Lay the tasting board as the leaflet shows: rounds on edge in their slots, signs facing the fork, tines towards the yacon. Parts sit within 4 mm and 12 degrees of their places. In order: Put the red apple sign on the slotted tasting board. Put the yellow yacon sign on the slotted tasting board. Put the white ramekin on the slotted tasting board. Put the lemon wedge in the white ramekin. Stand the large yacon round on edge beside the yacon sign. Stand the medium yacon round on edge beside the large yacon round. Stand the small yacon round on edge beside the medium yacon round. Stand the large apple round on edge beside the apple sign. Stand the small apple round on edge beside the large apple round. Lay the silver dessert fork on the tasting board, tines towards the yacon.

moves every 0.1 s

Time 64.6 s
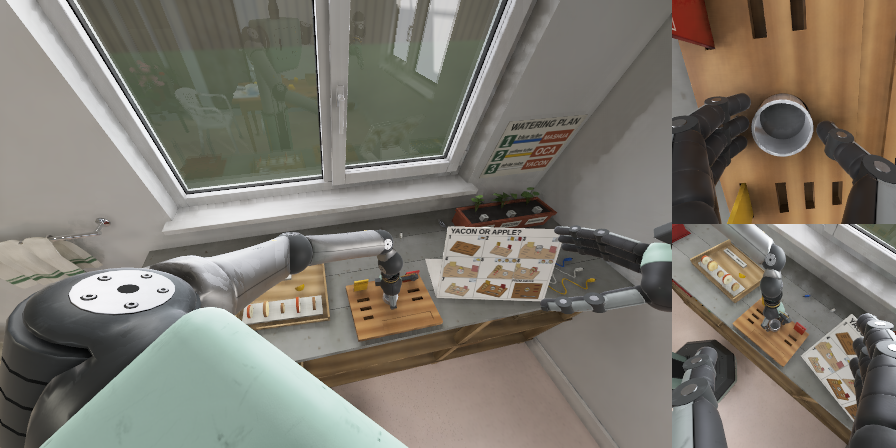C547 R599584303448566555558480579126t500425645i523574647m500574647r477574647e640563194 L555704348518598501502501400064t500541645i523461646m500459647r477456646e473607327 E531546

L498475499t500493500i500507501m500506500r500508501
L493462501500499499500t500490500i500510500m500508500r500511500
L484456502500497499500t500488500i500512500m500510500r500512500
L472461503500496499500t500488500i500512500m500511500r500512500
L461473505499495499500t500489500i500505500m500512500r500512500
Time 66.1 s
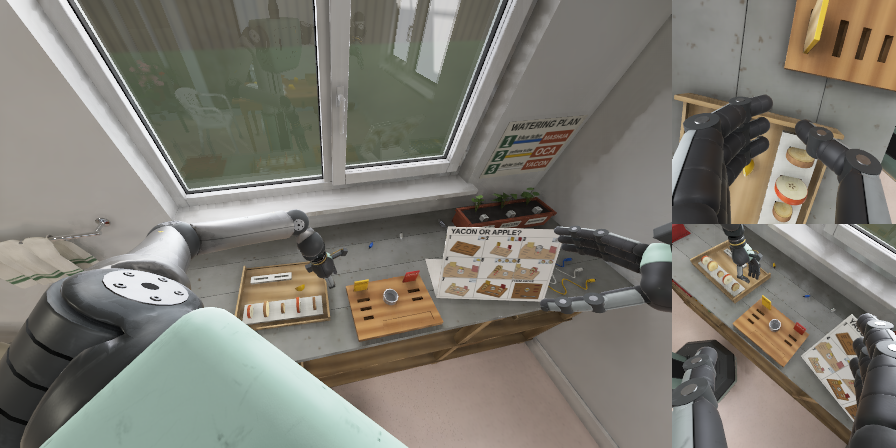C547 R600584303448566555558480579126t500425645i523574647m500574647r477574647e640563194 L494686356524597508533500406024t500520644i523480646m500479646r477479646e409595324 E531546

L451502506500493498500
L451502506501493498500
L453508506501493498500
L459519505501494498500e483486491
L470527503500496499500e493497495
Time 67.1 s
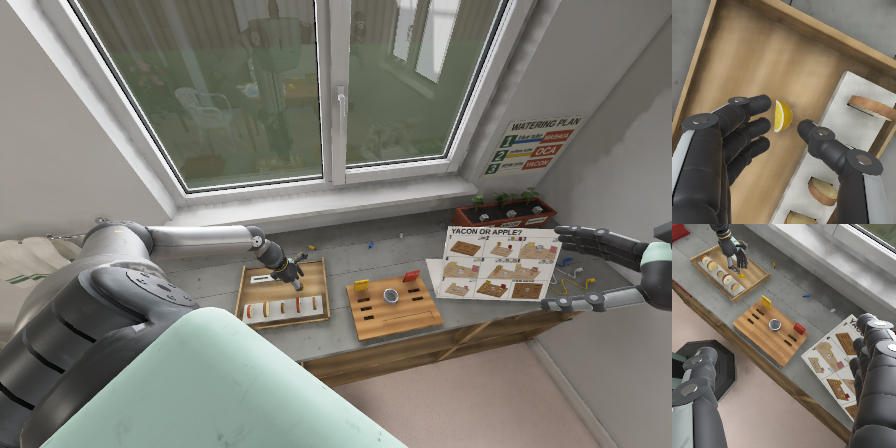C547 R600584303448566555558480579126t500425645i523574647m500574647r477574647e641563194 L464700361527595513547499412025t500522645i523480646m500480646r477480646e394586316 E531546

hold
hold
L500500499
L501500499
L501499499
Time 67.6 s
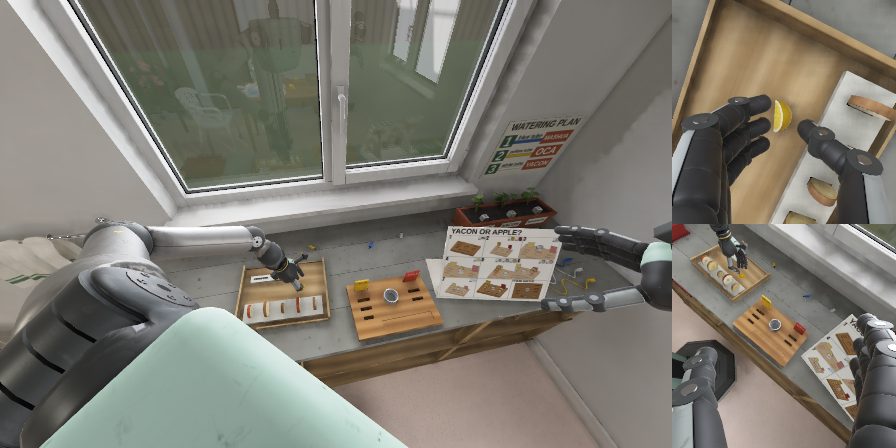C547 R600584303448566555558480579126t500425645i523574647m500574647r477574647e641563194 L465700361527595513547499412025t500522645i523480646m500480646r477480646e394587316 E531546

hold
hold
hold
L500504500497500506500
L501508500494500511500
L503511499493500514500
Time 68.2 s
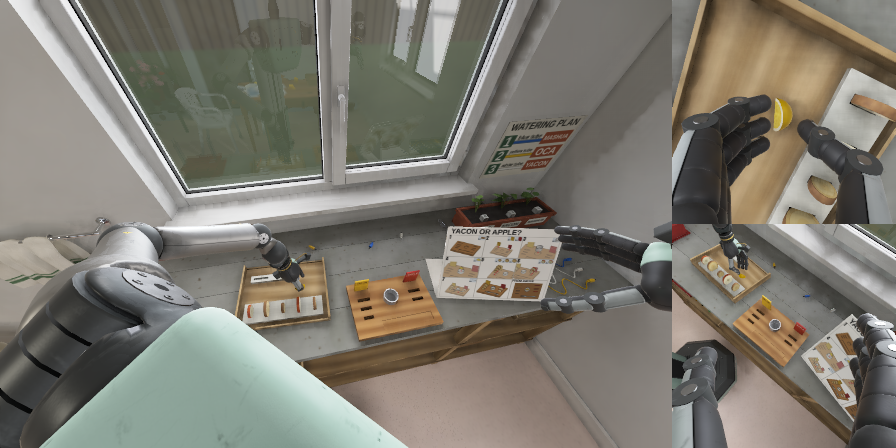C547 R600584303448566555558480579126t500425645i523574647m500574647r477574647e641563194 L465702361519598509547499412025t500522645i523480646m500480646r477480646e399590318 E531546

L502513499493500515500
L502517499494500512500
L501519499497500507500
L500512498499500503500
hold
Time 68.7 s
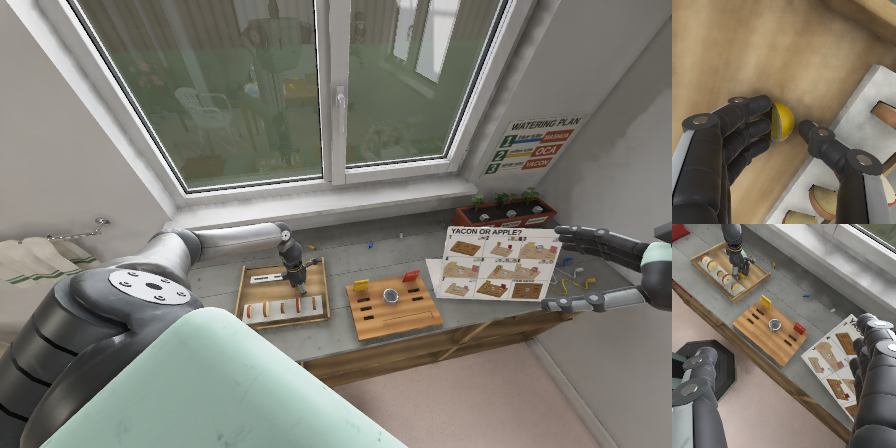C547 R600584303448566555558480579126t500425645i523574647m500574647r477574647e640563194 L465711360502600500547499412025t500522645i523480646m500480646r477480646e411599322 E531546

hold
Lt500499500i500501500
Lt500495500i500505500m500504500r500504500
Lt500492500i500508500m500508500r500508500
Lt500495500i500504500m500509500r500509500
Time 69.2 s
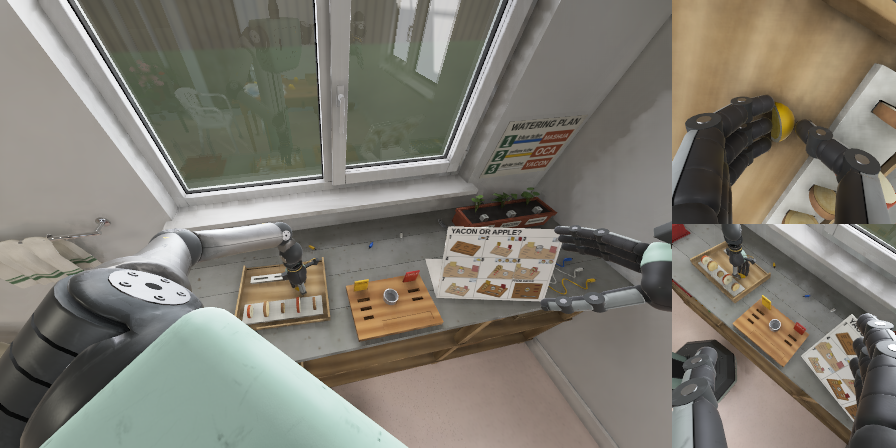C547 R600584303448566555558480579126t500425645i523574647m500574647r477574647e640563194 L465711360502600500547499412018t500519645i523483646m500483646r477483646e411599322 E531546

Lt500495500i500505500m500504500r500504500
Lt500499500i500502500m500499500r500499500
Lt500496499m500501500r500500499
Li500500499m500501499
Li500501499m500503499r500502499
Lr500502500
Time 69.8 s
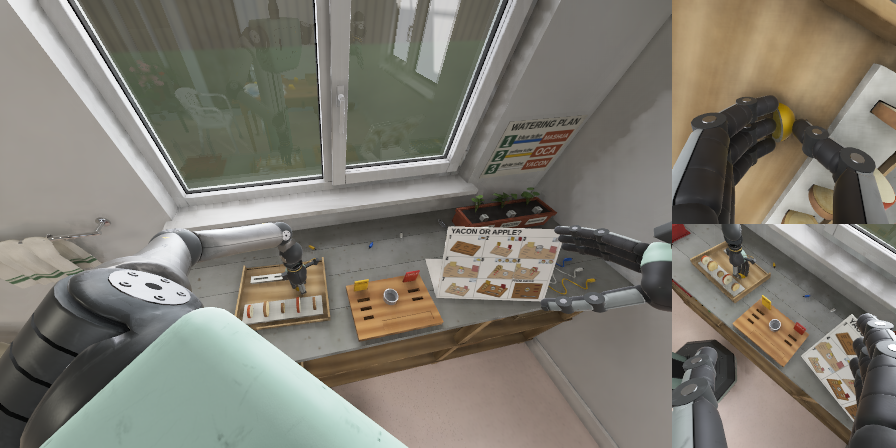C547 R600584303448566555558480579126t500425645i523574647m500574647r477574647e640563194 L465710360502600500547499412014t500517645i523486646m500485646r477486646e411599322 E531546

hold
hold
L499486500
L501470499500502500500
L507457498500508500500i500501500
L515453497500516500500t500497499
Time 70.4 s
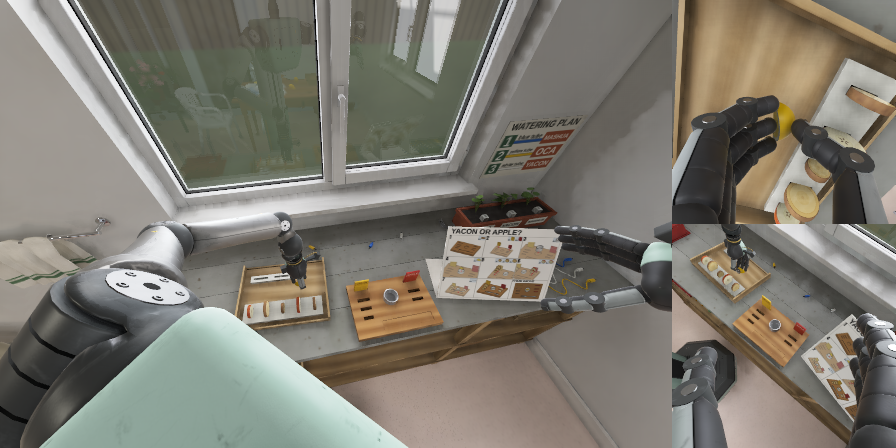C547 R600584303448566555558480579126t500425645i523574647m500574647r477574647e641563194 L468696360502600500539499408012t500516645i523486646m500486646r477487646e408594323 E531546

L523459496500525500500
L529469495500532500500i500501500e517494515
L533480495499536500500e524494518
L534488495499536500500e528491520
L533494495500536500500e529488521
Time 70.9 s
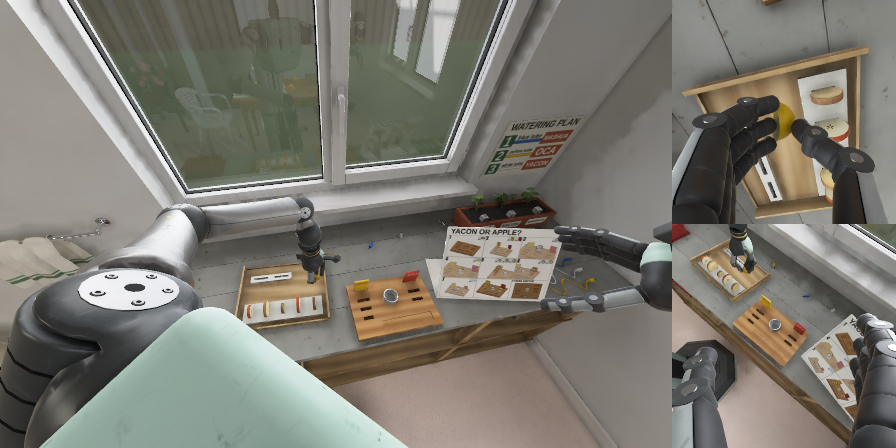C547 R600584303448566555558480579126t500425645i523574647m500574647r477574647e640563194 L484684358502600499477500403012t500516645i523487646m500486646r477487646e416589331 E531546

L531497495500535500500e530491518
L532499495499535500500e532493516
L532499494499536500500e533494514
L532499495500536499500e532497511
L533500495500536499500e533500508
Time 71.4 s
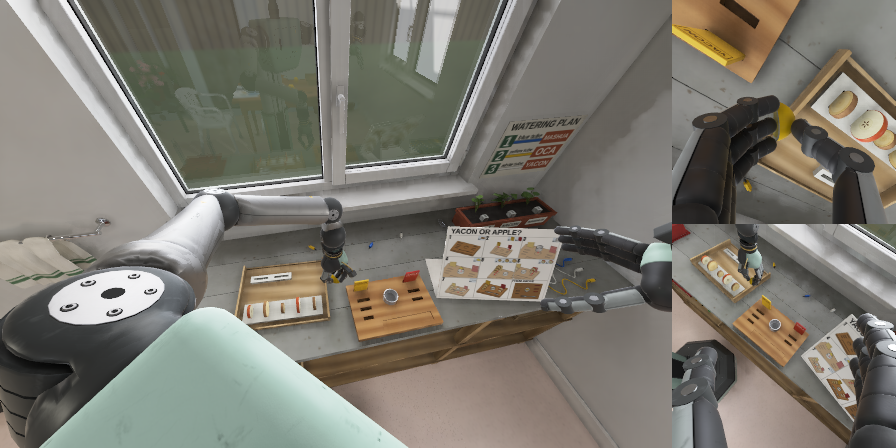C547 R600584303448566555558480579126t500425645i523574647m500574647r477574647e640563194 L502684356501600498420500440012t500516645i523487646m500486646r477487646e432585340 E531546

L532500495500535500500e535500507
L532499495500535500500
L532499495500536499500
L532499495500536499500
L532499495500536499500
